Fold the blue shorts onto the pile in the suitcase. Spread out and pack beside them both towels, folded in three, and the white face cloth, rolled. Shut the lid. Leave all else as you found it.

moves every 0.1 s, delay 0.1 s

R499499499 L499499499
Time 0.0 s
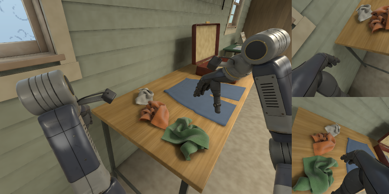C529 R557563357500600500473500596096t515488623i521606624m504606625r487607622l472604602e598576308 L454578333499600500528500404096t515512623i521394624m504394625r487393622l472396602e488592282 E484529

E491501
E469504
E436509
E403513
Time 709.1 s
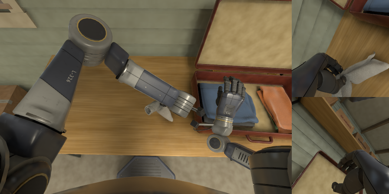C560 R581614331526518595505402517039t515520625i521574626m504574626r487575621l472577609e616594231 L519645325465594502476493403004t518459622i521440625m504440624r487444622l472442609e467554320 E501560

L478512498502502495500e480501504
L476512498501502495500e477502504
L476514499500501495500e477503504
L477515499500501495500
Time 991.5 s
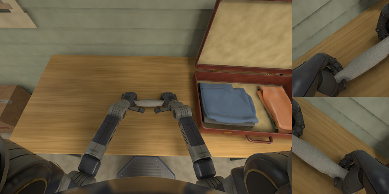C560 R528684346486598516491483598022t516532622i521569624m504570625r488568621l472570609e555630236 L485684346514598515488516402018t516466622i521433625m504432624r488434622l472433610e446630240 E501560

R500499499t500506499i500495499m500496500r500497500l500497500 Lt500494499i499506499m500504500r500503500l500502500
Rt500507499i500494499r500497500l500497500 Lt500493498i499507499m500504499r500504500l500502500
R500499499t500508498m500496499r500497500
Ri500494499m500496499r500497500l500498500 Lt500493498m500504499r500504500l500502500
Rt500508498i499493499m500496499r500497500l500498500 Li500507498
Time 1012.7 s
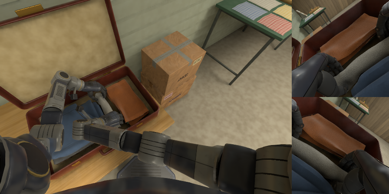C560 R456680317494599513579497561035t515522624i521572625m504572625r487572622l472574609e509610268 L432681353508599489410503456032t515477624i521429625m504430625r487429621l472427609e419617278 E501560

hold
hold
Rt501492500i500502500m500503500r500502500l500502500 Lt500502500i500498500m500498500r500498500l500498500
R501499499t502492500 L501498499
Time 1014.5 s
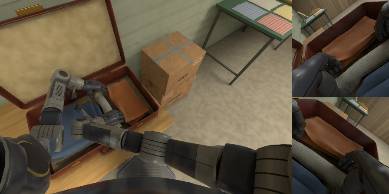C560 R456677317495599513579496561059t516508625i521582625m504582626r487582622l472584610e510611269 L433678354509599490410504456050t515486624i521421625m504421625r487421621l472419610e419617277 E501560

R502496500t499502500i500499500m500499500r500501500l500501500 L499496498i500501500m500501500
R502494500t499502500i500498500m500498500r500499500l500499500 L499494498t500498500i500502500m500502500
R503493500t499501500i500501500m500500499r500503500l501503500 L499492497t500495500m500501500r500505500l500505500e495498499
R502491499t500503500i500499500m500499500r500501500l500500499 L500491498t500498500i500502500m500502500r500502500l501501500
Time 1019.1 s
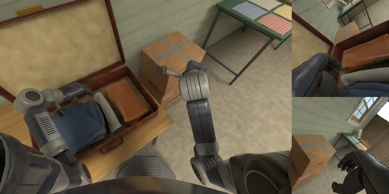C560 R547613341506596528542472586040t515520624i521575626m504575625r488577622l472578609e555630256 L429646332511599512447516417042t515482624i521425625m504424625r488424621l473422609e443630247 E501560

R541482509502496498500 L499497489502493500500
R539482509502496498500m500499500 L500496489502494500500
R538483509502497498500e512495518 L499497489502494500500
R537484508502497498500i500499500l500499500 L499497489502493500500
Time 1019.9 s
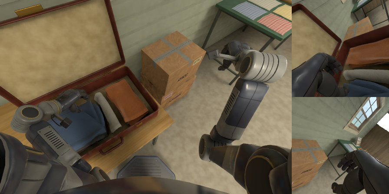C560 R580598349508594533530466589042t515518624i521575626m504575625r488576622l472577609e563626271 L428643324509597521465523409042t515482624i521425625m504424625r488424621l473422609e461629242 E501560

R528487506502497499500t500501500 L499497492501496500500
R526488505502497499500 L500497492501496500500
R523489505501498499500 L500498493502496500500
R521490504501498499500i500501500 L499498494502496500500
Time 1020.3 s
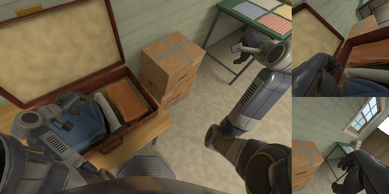C560 R593593352508593535525464590041t515519624i521574626m504575625r488575622l472577609e569622277 L428642320507597523472524407042t515482624i521425625m504424625r488424621l473422609e467628240 E501560

R519491504501498499500 L499499494501496500500
R516492503501498499500 L499499495500497500500
R509495501
hold
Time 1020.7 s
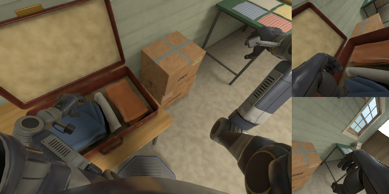C560 R601589355508593536522463590041t515519624i521575626m504575625r488575622l472577609e573618281 L428641319506597525477526406042t515482624i521425625m504424625r488424621l473422609e472627240 E501560

R499499499 L499500498
hold
hold
hold
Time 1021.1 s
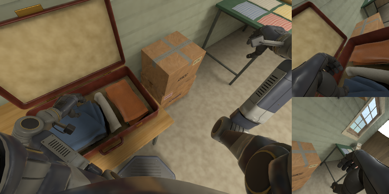C560 R602589355508593536522463590041t515519624i521575626m504575625r488575622l472577609e574618282 L428641318506597525477525406042t515482624i521425625m504424625r488424621l473422609e472627240 E501560

hold
R499499498 L499500500
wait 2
R499500499 L500499499
hold
R499497499 L500498499e503497502
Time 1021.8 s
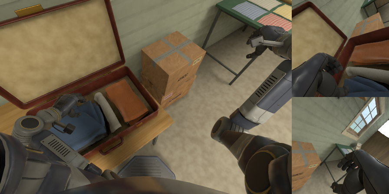C560 R602589355508593536522463590041t515519624i521575626m504575625r488575622l472577609e574618281 L428641318506597525477525406042t515482624i521425625m504424625r488424621l473422609e471627240 E501560

R499491499e501492499 L500492499e503491502
R499483499e501485499 L499484499e501484501
R500477498e501479501 L499477499e499480500
R500473498e501476504 L499473498e498479500
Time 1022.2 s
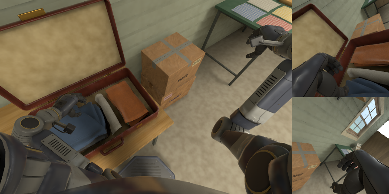C560 R601589355508593536522463590041t515519624i521575626m504575625r488575622l472577609e574619281 L428641318506597525477525406042t515482624i521425625m504424625r488424621l473422609e472628240 E501560

R500473499e501476504 L499474498e498480500
R499477499e501478501 L499477499e499480499
R499479499e500480500 L500479500e500479499
R500479499e499480499 L500480499e501479499
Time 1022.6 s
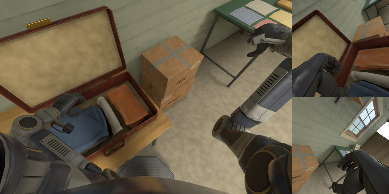C560 R602587355508593536522463590041t515519624i521575626m504575625r488575622l472577609e575617282 L428640318506597525477525406042t515482624i521425625m504424625r488424621l473422609e471627241 E501560

R500482498e498481497 L499483499e503478499
R499488498e497487495 L499489499e504481500
Le502491500
hold
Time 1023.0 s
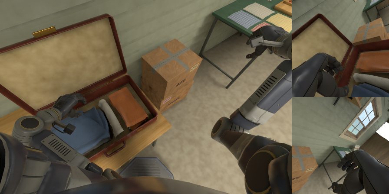C560 R602589355508593536522463590041t515519624i521575626m504575625r488575622l472577609e574618281 L428642318506597525477525406042t515482624i521425625m504424625r488424621l473422609e472627241 E501560

L500499499
hold
hold
B500501501
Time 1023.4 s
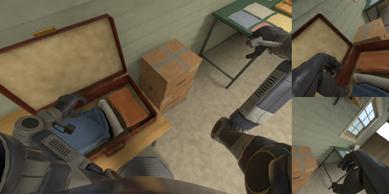C560 R602589355508593536522463590041t515519624i521575626m504575625r488575622l472577609e574618281 L428642318506597525477525406042t515482624i521425625m504424625r488424621l473422609e472627240 E501560

B498505508
B495511519
B492517530
L495501498501500499500 B489523541
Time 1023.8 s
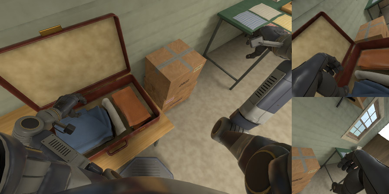C560 R601590354508593536522463590041t515519624i521575626m504575625r488575622l472577609e574618280 L427641318505597525477525406042t515482624i521425625m504424625r488424621l473422609e472627241 E501560

B486529550
L497500498 B484534558
B482537565
R500499498 B480540571
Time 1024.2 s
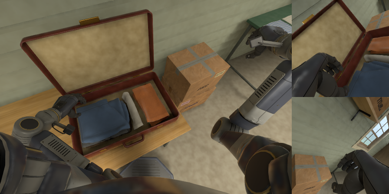C560 R601589354508593536521463590041t515519624i521575626m504575625r488575622l472577609e577618280 L427642318506597525477526406042t515482624i521425625m504424625r488424621l473422609e475627242 E501560

B478542575
B477544577
B477544578
B478543577
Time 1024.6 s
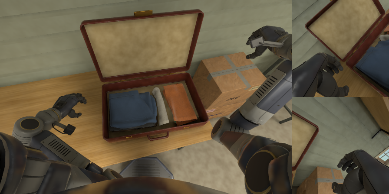C560 R602589354508593536522463590041t515519624i521575626m504575625r488575622l472577609e578618279 L428642318506597525477526406042t515482624i521425625m504424625r488424621l473422609e476626242 E501560

B479542575
B480540571
B482536564
B484532557
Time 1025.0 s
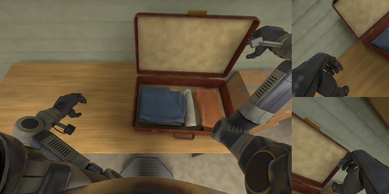C560 R602589354508593536522463590041t515519624i521575626m504575625r488575622l472577609e575618281 L428642318506597525477526406042t515482624i521425625m504424625r488424621l473422609e474626240 E501560

B486528549
B489523540
B493517529
B496510518
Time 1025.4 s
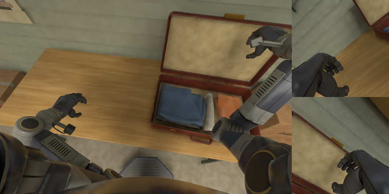C560 R602589355509593536522463590041t515519624i521575626m504575625r488575622l472577609e577618281 L428642319506596525477526406042t515482624i521425625m504424625r488424621l473422609e475627242 E501560

hold
hold
hold
hold
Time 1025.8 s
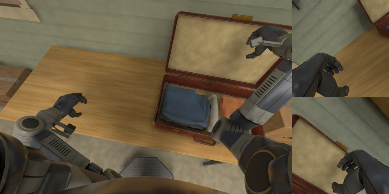C560 R602589355508593536522463590041t515519624i521575626m504575625r488575622l472577609e574618281 L428642319506597525477526406042t515482624i521425625m504424625r488424621l473422609e472627240 E501560

hold
hold
hold
hold
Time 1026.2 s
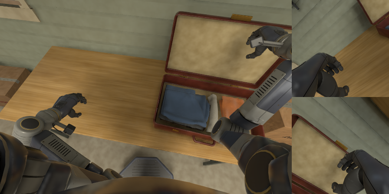C560 R602589355508593536522463590041t515519624i521575626m504575625r488575622l472577609e574618281 L428642318506597525477526406042t515482624i521425625m504424625r488424621l473422609e473627241 E501560

hold
E498500
E481491
E452476
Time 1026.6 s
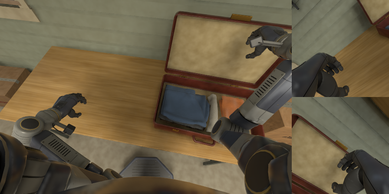C560 R601589355508593536521463590041t515519624i521575626m504575625r488575622l472577609e573618281 L427642318506597525478526406042t515482624i521425625m504424625r488424621l473422609e472627240 E501560

E422461
E405452
E410455
E436467
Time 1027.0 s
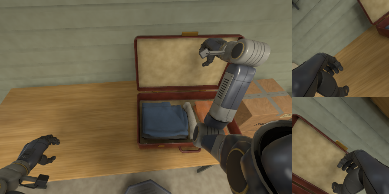C551 R557592378496593537491463592041t515519624i521575626m504575625r488575622l472577609e555621300 L404644288498597526509526404042t515482624i521425625m504424625r488424621l473422609e472629228 E482551

hold
hold
hold
hold
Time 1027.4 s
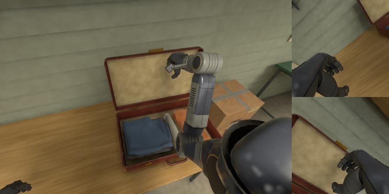C546 R532593384490593536476463590041t515519624i521575626m504575625r488575622l472577609e543623306 L396646270493597525525526407042t515482624i521425625m504424625r488424621l473422609e473631222 E473546

hold
hold
R498496505i500499500m500499500l500499500
R496493512499500500500t500503500i500498500r500499500
R495491516498500499500t500499500i500499500m501500500
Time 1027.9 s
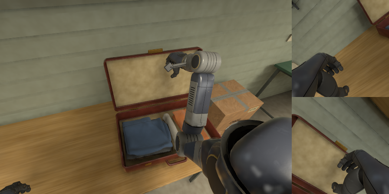C546 R531593386490593536476463590040t515519624i521574626m504574625r488575622l472577609e542622307 L396646269493597525525526407042t515482624i521425625m504424625r488424621l473422609e473631222 E473546

R494490519t500504500i500497500m500499500r500499500l500499500
R492489523499501500500t500499500i500499500m499500500
R492489525498501500500t500504500i500497500m500499500r500499500l500498500
R491489527498500499500t500499500i500500499
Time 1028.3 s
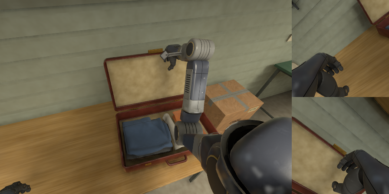C546 R528589396491594533476466591037t515521624i521572625m504574625r488574622l472576609e542616315 L396646269493597525525526407042t515482624i521425625m504424625r488424621l473422609e473631222 E473546

R491490529498501499500t500504500i500497500r500498500
R491493531498501499500t499500500i500501500m500498500
R490495532498500499500t500503500i500498500m500499500l500499500
R489497532498500499500t500499500i500501500m500498500
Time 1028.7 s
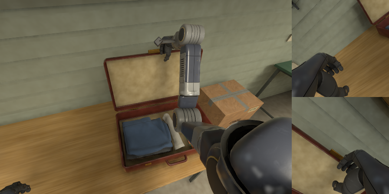C546 R525585410492596528476471593034t515523624i521571625m504572625r488572622l472574609e540606324 L396646269493597525525526407042t515482624i521425625m504424625r488424621l473422609e473631222 E473546

R490498532497501499500m499500500r500499500
R490499532497501499500t500504500i500498500m500499500
R490500532497500499500t500501500i500499500m500498500l501499500
R491501530498500499500t500504500i500498500m500499500
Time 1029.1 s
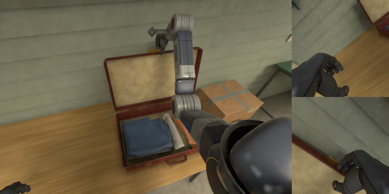C546 R520585424494597523476476594031t515525624i521570625m504571625r488571622l472574609e538595331 L396646269493597525525526407042t515482624i521425625m504424625r488424621l473422609e473631222 E473546

R491501527498500500500t500499500i500501500r500499500l500499500
R492502524498500500500m500499500
R493502522498500499500i501500500l500499500
R494503518499500499500i500499500
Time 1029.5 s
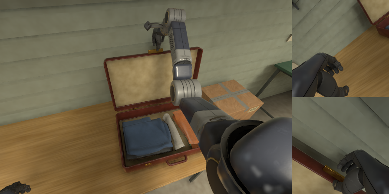C546 R517586436495598518476481595030t515525624i521570625m504570625r488570622l472573609e536582336 L396646269493597525525526407042t515482624i521425625m504424625r488424621l473422609e473631222 E473546

R495502514500500500500
R497501507500500500500
hold
hold
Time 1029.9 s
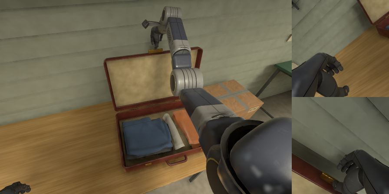C546 R515587442496599516476483595030t515524624i521569625m504569625r488570622l473572609e535572338 L396646269493597525525526407042t515482624i521425625m504424625r488424621l473422609e473631222 E473546

R500500498
hold
hold
R500500498
R500502498499500500500t500501500
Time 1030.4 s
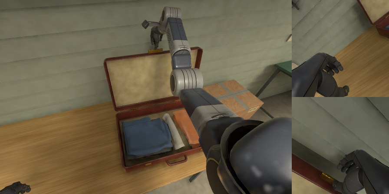C546 R515587442496598517476483595030t515524624i521569625m504569625r488570622l473572609e535572338 L396646269493597525525526407042t515482624i521425625m504424625r488424621l473422609e473631222 E473546

R500504498498500499500t500501500
R500504498t500500501
R499504498498500500500t500499500
R500505499498500500500
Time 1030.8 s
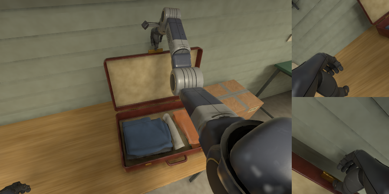C546 R515590442496599515476485596030t515525625i521569625m504569625r488570622l473572609e535571338 L396646269493597525525526407042t515482624i521425625m504424625r488424621l473422609e473631222 E473546

R500504499499500499500t500500499m500499500r500499500l500499500
R500504498499500499500t500501500
R499504498498500500500
R500505498498500500500
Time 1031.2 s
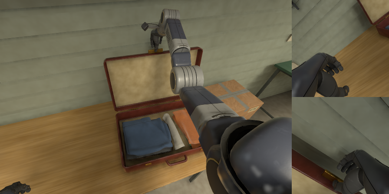C546 R515592442497599512476488596029t515525624i521569625m504569625r488569622l472571609e535569339 L396646269493597525525526407042t515482624i521425625m504424625r488424621l473422609e473631222 E473546

R500505498498500500500i500499500
R500504498
R500503498499500499500
R500503498
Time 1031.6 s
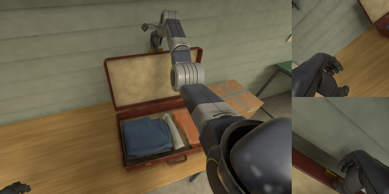C546 R515594442497600509476490596028t515525624i521568625m504568625r488569622l472571609e535568339 L396646269493597525525526407042t515482624i521425625m504424625r488424621l473422609e473631222 E473546

R500499498501500500500
hold
hold
hold
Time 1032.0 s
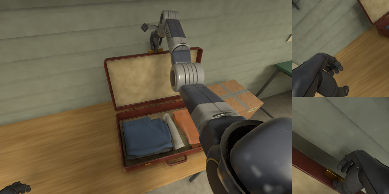C546 R515594442497600510475490596028t515526624i521568625m504568625r488569622l472571609e535568339 L396646269493597525525526407042t515482624i521425625m504424625r488424621l473422609e473631222 E473546

hold
hold
R500499496t500503500i500496500m500496500r500496500l500496500
R500499495t500504499i500498500m500499500r500494500l500494500
R501500495t501509498i500496499m500498499
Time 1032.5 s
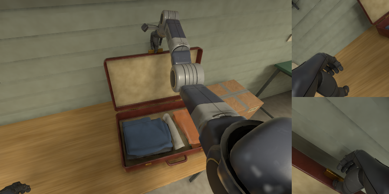C546 R515594442497599510476490596026t515526624i521567625m504568625r488568622l472570609e535569339 L396646269493597525525526407042t515482624i521425625m504424625r488424621l473422609e473631222 E473546

R501499495t501509498i500496499m500498499r500496500l500496500
R501499495t501511497i500495498m500497499
Ri500496499
R500499497t500507498i500497500m500498500r500499500l500499500
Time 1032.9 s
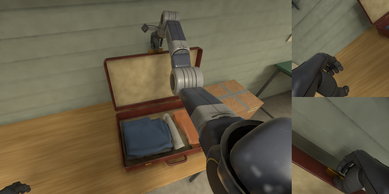C546 R515594441497599510475490596013t516535623i521562624m504565624r488562622l472564609e535572338 L396646269493597525525526407042t515482624i521425625m504424625r488424621l473422609e473631222 E473546

Rt500506498i500498500m500498500r500499500l500499500
Rt500503499i500499500m500499500r500498500l500499500
Rt500506499i500499500m500499500
hold
Rt500507498i500498500m500498500r499499500l500498500
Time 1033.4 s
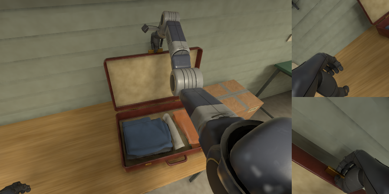C546 R516594440497600510475490596008t516538622i521559624m504562624r488560622l472563609e535572338 L396646269493597525525526407042t515482624i521425625m504424625r488424621l473422609e473631222 E473546

Rt501508498i500497500m500497500r499498500l500497500
Ri500496499
Rt501508498m500498500r500497500l500498500
Rt501509497i500496499m500498500r501498499l500498500
Rt501510497r501497499
hold
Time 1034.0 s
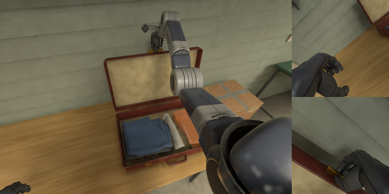C546 R516594441497599510475490596005t516538623i521558624m504559624r487558622l472559609e535572339 L396646269493597525525526407042t515482624i521425625m504424625r488424621l473422609e473631222 E473546

Ri499496499r500498499l500499500
R501499496
R502498491i500495498m500498499
R503497486501500500500t501510497i500493498m500497499l501499500
R505496481502500500500
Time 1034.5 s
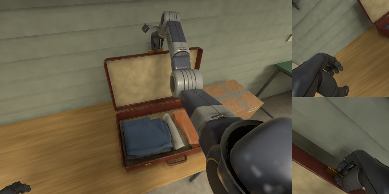C546 R516594439497599510475490596004t516539623i521558625m504559625r487559622l472557609e535574338 L396646269493597525525526407042t515482624i521425625m504424625r488424621l473422609e473631222 E473546

R505495478503500501500
R506496476503501501500m500496499l500499500
R506497475503501501500
R506497475504500501500
